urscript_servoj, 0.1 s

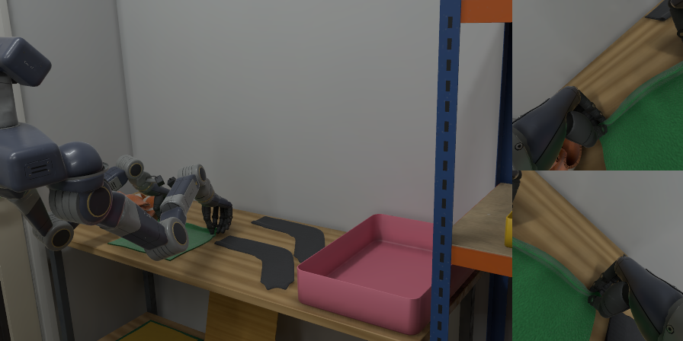R joints -14 56 -28 49 9 -66 24, 660 51 816, 1 0 -100, 97 22 1, 0, tips 16 30 123, 21 46 124, 5 44 124, -12 46 122, -28 49 110. L joints 23 39 -26 79 10 -77 11, 620 258 816, 1 0 -100, -99 -12 -1, 0, tips 16 -30 124, 21 -46 124, 3 -45 124, -12 -47 122, -28 -49 110. Torso joints 509. Base. Camera -518 -1350 1522, 67 69 -28, 70 -71 -5
servoj([-0.2381, 0.9833, -0.4878, 0.8519, 0.1610, -1.1523, 0.4120]) # right
rq_move(255) # right
set_thumb([0.016, 0.030, 0.123]) # right
set_index([0.021, 0.046, 0.124]) # right
set_middle([0.005, 0.044, 0.124]) # right
set_ring([-0.012, 0.046, 0.122]) # right
set_little([-0.028, 0.049, 0.110]) # right
servoj([0.3982, 0.6803, -0.4461, 1.3717, 0.1735, -1.3428, 0.1873]) # left
rq_move(255) # left
set_thumb([0.016, -0.030, 0.124]) # left
set_index([0.021, -0.046, 0.124]) # left
set_middle([0.003, -0.045, 0.124]) # left
set_ring([-0.012, -0.047, 0.122]) # left
set_little([-0.028, -0.049, 0.110]) # left
set_torso([0.509])
set_base([0.000, 0.000, 0.0000])

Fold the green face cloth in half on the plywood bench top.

servoj([-0.2095, 0.9431, -0.4990, 1.0126, 0.1304, -1.2263, 0.4300]) # right
set_thumb([0.020, 0.066, 0.107]) # right
set_index([0.019, 0.027, 0.114]) # right
set_middle([0.005, 0.037, 0.120]) # right
servoj([0.3825, 0.6495, -0.3948, 1.4918, 0.1420, -1.3977, 0.1679]) # left
set_thumb([0.020, -0.066, 0.107]) # left
set_index([0.018, -0.028, 0.114]) # left
set_middle([0.006, -0.037, 0.120]) # left
set_base([0.000, 0.000, -0.0002])
